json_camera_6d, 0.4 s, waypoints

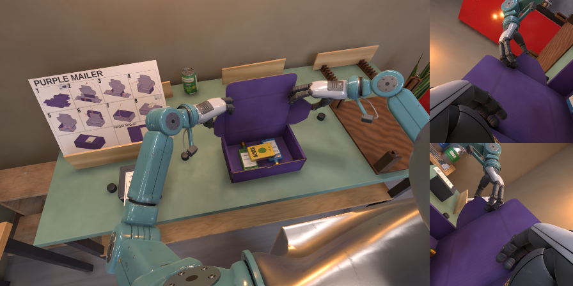R 277 -125 725, -36 26 89, -90 -34 -27, 52, tips 14 14 124, 21 80 126, 4 80 125. L 20 -78 701, 26 15 95, -76 65 11, 51, tips 14 -14 125, 21 -80 125, 4 -80 125. Base. Camera 1517, -4 -59 -81
{"right": {"position": [0.277, -0.125, 0.725], "rotation": [-0.236, 0.903, -0.359, -0.902, -0.341, -0.265], "gripper": 0.052, "thumb": [0.014, 0.014, 0.124], "index": [0.021, 0.080, 0.126], "middle": [0.004, 0.080, 0.125]}, "left": {"position": [0.020, -0.078, 0.701], "rotation": [0.599, 0.750, -0.281, -0.756, 0.645, 0.111], "gripper": 0.051, "thumb": [0.014, -0.014, 0.125], "index": [0.021, -0.080, 0.125], "middle": [0.004, -0.080, 0.125]}, "base": [0.000, 0.000, 0.000]}

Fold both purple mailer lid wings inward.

{"right": {"position": [0.270, -0.118, 0.722], "rotation": [-0.517, 0.799, -0.309, -0.787, -0.585, -0.196], "gripper": 0.051, "thumb": [0.018, 0.014, 0.124], "index": [0.021, 0.080, 0.126], "middle": [0.003, 0.080, 0.126]}, "left": {"position": [0.029, -0.075, 0.700], "rotation": [0.812, 0.553, -0.185, -0.549, 0.832, 0.079], "gripper": 0.050, "thumb": [0.018, -0.015, 0.125], "index": [0.021, -0.080, 0.125], "middle": [0.003, -0.080, 0.126]}, "base": [0.000, 0.000, 0.000]}
